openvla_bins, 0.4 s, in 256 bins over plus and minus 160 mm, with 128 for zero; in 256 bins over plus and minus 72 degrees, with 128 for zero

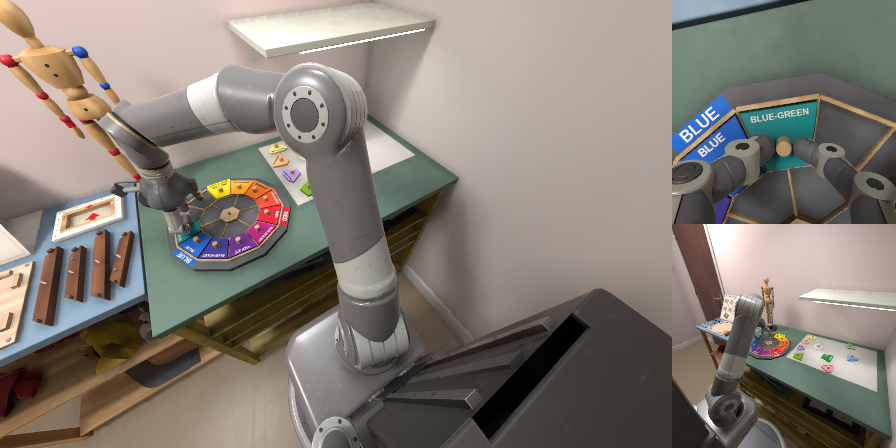R -430 0 639, -16 66 74, -30 -74 60, 16, tips 0 -21 176, 30 109 168, 0 19 179, -30 109 168. Base. Camera 556, 0 -61 -79

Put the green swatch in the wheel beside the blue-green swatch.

130 118 118 128 129 129 57 128 123 128 128 138 120 128 133 128 128 139 121 128 128 128
